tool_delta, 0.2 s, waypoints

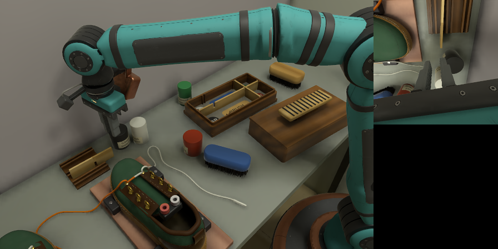R -215 517 566, 0 100 0, -80 0 61, 18. Camera 629, -3 67 74, 100 4 0

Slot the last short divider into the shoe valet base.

R570526514500501522500
